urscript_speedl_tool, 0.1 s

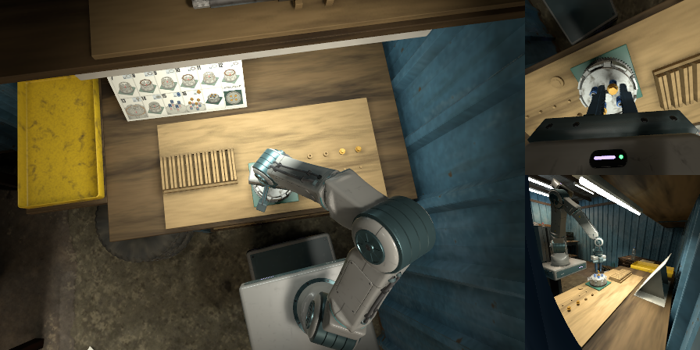R 21 1009 167, 0 100 -2, -99 0 16, 24. Base. Camera 1128, 0 98 19, 100 0 0

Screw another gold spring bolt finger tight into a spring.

speedl(in_tool([0.000, -0.001, 0.000, -0.05, -0.02, -2.10]), a=5)
rq_move(199)
set_base([0.000, 0.000, 0.00])
